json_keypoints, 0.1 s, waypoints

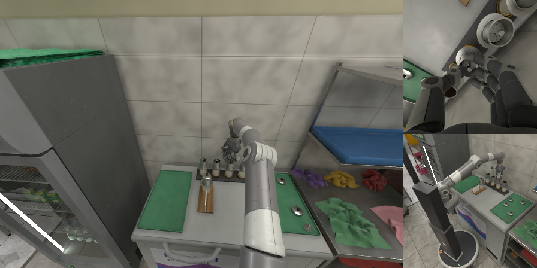R 772 -231 180, 2 1 -100, 95 32 2, 17, tips 0 -19 176, 30 15 177, 0 21 178, -30 15 177. Base. Camera 28 138 902, 83 -17 -53, -20 -98 0
{"arm": {"points": [770.3, -231.5, 299.5, 754.8, -236.8, 179.2, 789.6, -224.8, 179.9], "thumb": [0.0, -19.3, 175.7], "index": [30.3, 15.0, 177.3], "middle": [0.0, 20.8, 178.3], "ring": [-30.3, 15.1, 177.1]}, "base": [0.0, 0.0, 0.000]}

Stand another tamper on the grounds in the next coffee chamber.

{"arm": {"points": [770.4, -231.3, 300.1, 754.7, -236.7, 179.8, 789.9, -224.6, 180.4], "thumb": [0.0, -21.0, 175.6], "index": [30.3, 18.1, 177.3], "middle": [0.0, 18.8, 178.3], "ring": [-30.3, 17.5, 177.2]}, "base": [-0.1, 0.0, -0.001]}
